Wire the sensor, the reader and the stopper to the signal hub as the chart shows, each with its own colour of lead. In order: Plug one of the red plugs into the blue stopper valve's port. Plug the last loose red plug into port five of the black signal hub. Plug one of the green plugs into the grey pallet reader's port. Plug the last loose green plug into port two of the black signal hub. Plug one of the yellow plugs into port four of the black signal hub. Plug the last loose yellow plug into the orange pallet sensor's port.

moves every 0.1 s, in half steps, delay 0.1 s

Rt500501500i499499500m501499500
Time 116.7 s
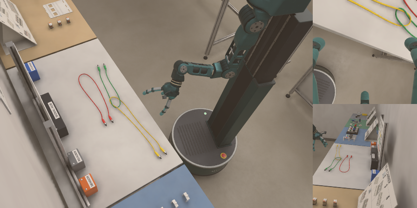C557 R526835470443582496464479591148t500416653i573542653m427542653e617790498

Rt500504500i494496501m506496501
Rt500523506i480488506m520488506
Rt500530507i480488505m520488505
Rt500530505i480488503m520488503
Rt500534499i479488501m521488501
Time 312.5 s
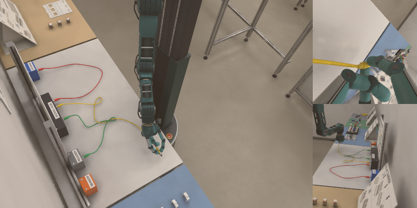C557 R529837395542565436536424446020t500529604i511507654m489506654e506788488

hold
hold
hold
R493498463500516500500
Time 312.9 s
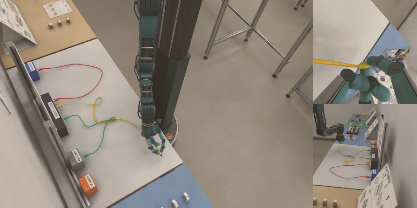C557 R529837395542565436536424446020t500529604i511507654m489506654e506788488

R487496423500532500500
R481494406500540500500
R477496415500540500500
R471496426500540500500
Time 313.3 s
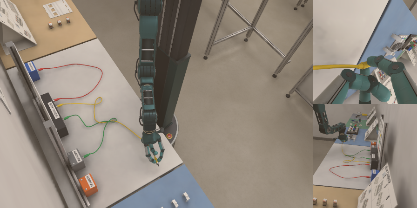C557 R525836378525565428521424439020t500529604i511507654m489506654e508783475

R465494438500540500500
R459492449500538500500
R454492454500538500500
R451492459500540500500
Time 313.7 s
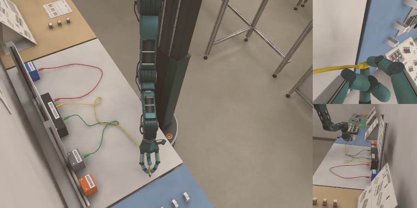C557 R516835366504565424503424436020t500529604i511506654m489506654e508778464

R449492459500540500500
R448492465500540502500
R447492470500540500500
R447492478500540500500
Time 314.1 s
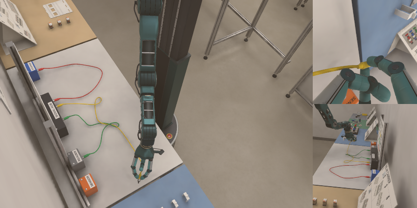C557 R506834360484565425487424437020t500529604i511506654m489506654e508774458

R446492482500540500500
R445492490500538500500
R442492495502538500500
R440494504502538500500
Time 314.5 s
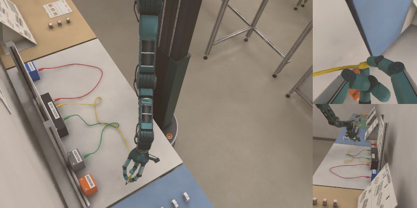C557 R492832357462565434468424444020t500529604i511506654m489506654e506767449

R440492508502540500500
R438492516502540500500
R438490516502540500500
R438492516502540500500
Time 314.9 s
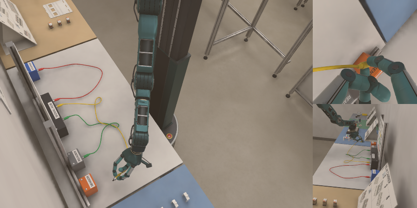C557 R479831360445566448453425454020t500529604i511506654m489506654e503763445

R442492515500536500500
R463494511500522500500
R485498505
R500498500500502500500
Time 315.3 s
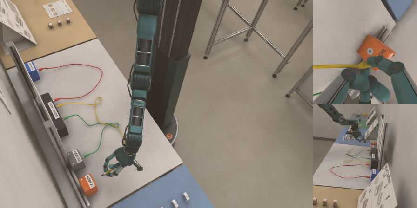C557 R470830362437566459445425463020t500529604i511506654m489506654e501760443

hold
R502500500
hold
hold
hold
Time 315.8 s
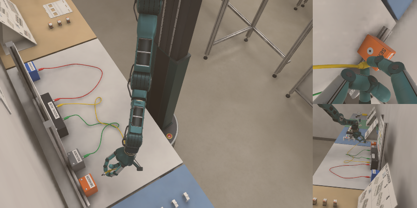C557 R471830362437566459445425463020t500529604i511506654m489506654e501760443

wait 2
R500498500
Re499516504
Re500528508
Re500534508
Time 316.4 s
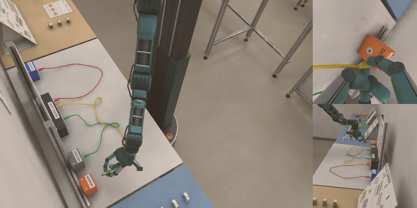C557 R471829362437566459445425463020t500529604i511506654m489506654e501761443

Re499534506
Re499540506
R500498500e499542506
Re501544504
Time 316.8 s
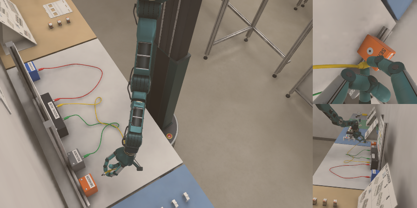C557 R471830362437566459445425463020t500529604i511506654m489506654e501770445

Re500544502
Re500544500
Re500542500
Re500540498
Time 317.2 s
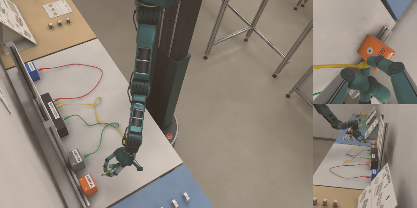C557 R471829362437566459445425463020t500529604i511506654m489506654e501777445

Re499538496
Re499538496
Re499538494
R500500500e499538494
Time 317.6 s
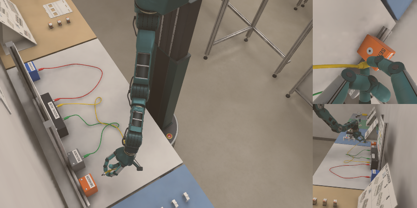C557 R471829362437566459445425463020t500529604i511506654m489506654e501786445

Re498534492
Re498528492
R500500500e499522494
Re499518496
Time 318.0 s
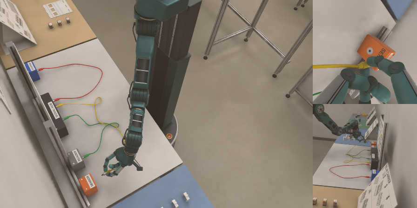C557 R471829362437566459445425463020t500529604i511506654m489506654e501793444

R500502500
Re499508496
hold
hold
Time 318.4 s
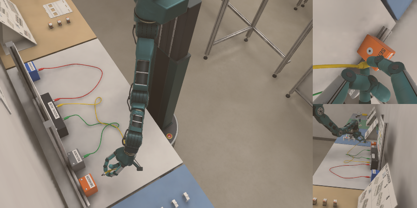C557 R471829362437566459445425463020t500529604i511506654m489506654e501796443

hold
hold
hold
R491524496500500498500
R484544491
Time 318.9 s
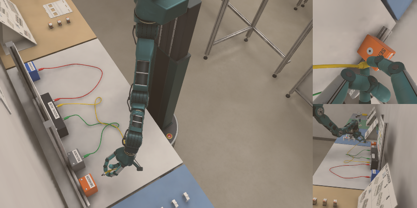C557 R471830362437566459445425463020t500529604i511506654m489506654e501796443

R478552490502500498500
R477542486
R477526486
R479510486
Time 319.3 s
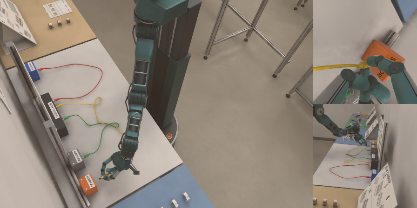C557 R467839360438567459444426463020t500529605i511506654m489506654e498795442

R486500493
R493498497
hold
hold
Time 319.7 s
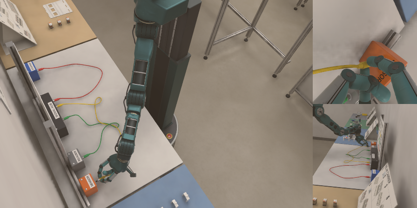C557 R464840358438567459444426463020t500529604i511506654m489506654e497793440

R500500500
R497502496
R486502491
R477500486
R482498489
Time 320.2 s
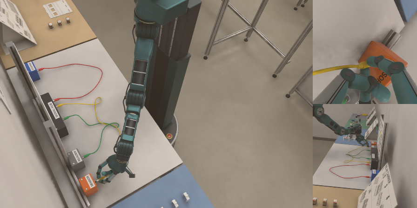C557 R462840356438567459444426462019t500529604i511506653m489506653e496790439

hold
Rt500499498i491495496m508495496
hold
Ri491495495
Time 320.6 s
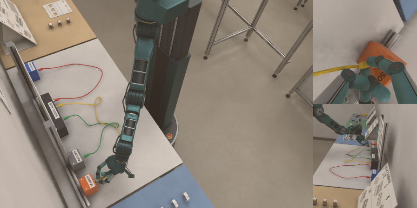C557 R462840356439567459444426462019t500529603i511506654m490506653e495790438

hold
Rt500500501
hold
R507500505t500501502
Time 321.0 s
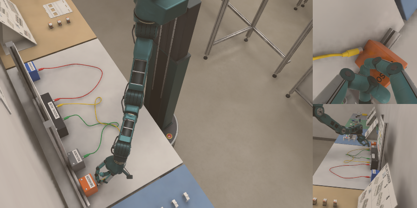C557 R460840356438567459444426463012t500528603i507504651m494504651e495789438

R516502509t500501502
R516502511
R509500506t500499498
hold
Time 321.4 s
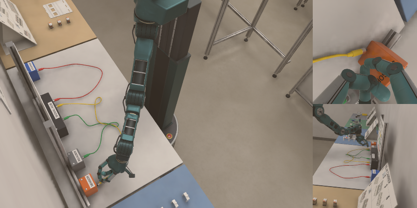C557 R463840357438567459444426463013t500529605i507504651m494504651e496792440

R502498500
hold
R500500500
Ri506503500m494503500
Rt500501501
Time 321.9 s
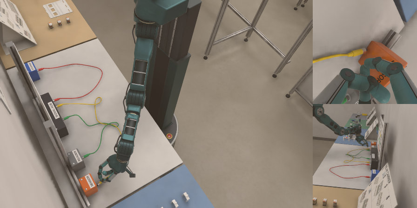C557 R463840357438567459444426463012t500528603i507504651m494504651e496792440

Rt500501502i506503500
Rt500501502i508504501m493504501
Ri507504501m492504501
Rt500499498
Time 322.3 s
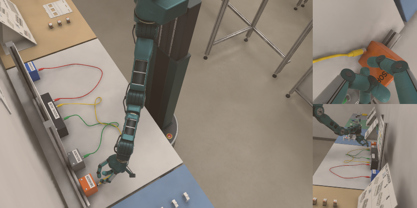C557 R463840357438567459444426463022t500529604i513507651m488507651e496792440

Ri503502501
hold
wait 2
Rt500501501
hold
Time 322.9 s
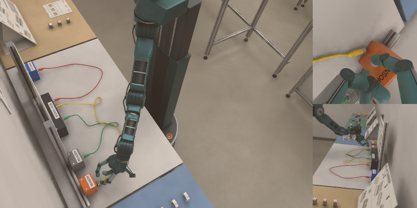C557 R463840357438567459444426463031t500529603i518511652m481511652e496792440

Rt500501502
R500504500500494500500t500501502
R498512500498480500500t500500502
R496520503498468500500t500500502
R496524503498464502500
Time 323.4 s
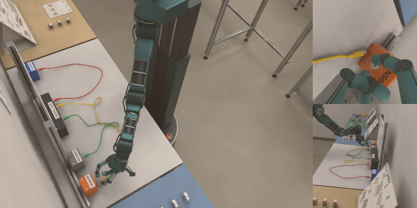C557 R463842357442567453448426458032t500529605i518511653m481511652e496794441

R498524500498470502500
R500528500498482500500
R500526500498492500500
R500522500
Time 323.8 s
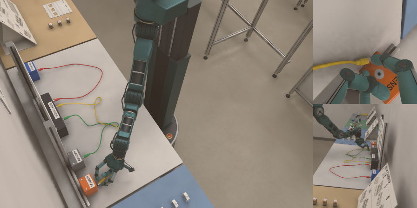C557 R463847357451566443457425451031t500529607i518511653m481511652e494799446

R500512500
hold
hold
hold
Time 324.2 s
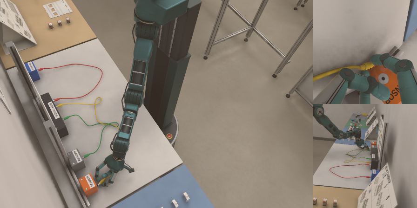C557 R463849357451565442457424451032t500530606i518511653m481511652e494799447

hold
hold
R500498500
hold
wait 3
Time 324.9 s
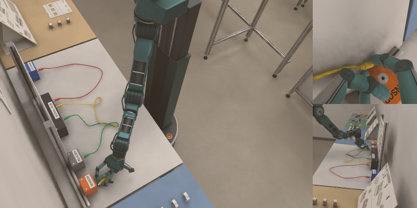C557 R463849357451565442457424451032t500529606i518511653m481511652e494799447

Ri494497501m506497501
hold
hold
Ri493496499m507496499
Ri493496499m507496499
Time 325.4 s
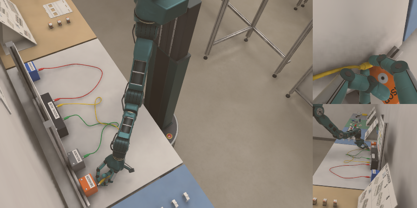C557 R463849357451565442457424451024t500529606i514508654m486508653e494799447

Ri492496498
Ri491495497m507496499
Ri489493494m509495497
Ri488493493m511494495
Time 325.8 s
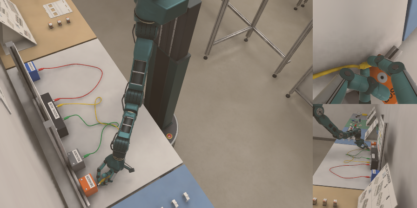C557 R463848357451565442457424451021t500529606i512507655m488507654e494799447

R498504500502500500500m511493494
Rt500500498
hold
hold
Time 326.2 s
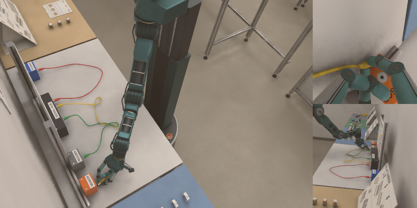C557 R463848357451565442457424451020t500529605i511507654m489506655e494799446

R500498502
R502490502500502500500
R507482503500512500500
R511474504502522500500
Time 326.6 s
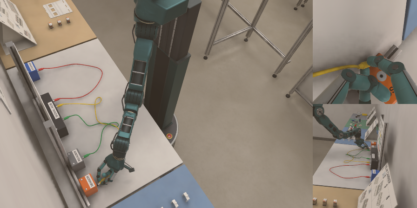C557 R463847357449565444456424452020t500529605i511507654m489506655e495799446

R513470504502530498500
R511470504502532498500
R502476500502528498500
R495484495502520500500
